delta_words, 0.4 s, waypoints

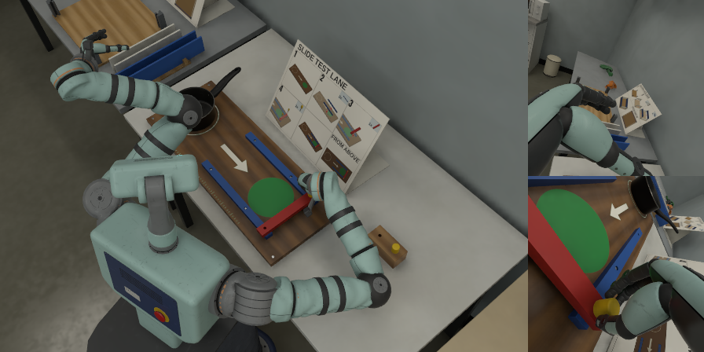R 37 1368 854, 21 97 14, -60 1 80, 20, tips 13 23 104, 20 56 105, 5 55 105. L -452 905 1041, 67 31 67, 72 -8 -69, 81, tips 13 10 103, 18 -89 104, 3 -89 105. Base. Camera 2259, -6 83 56, 100 8 0

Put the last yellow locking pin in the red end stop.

R right 22 up 32 near 18 ccw 3 open 9t500497500i500503500m500505500 L right 0 B500500500
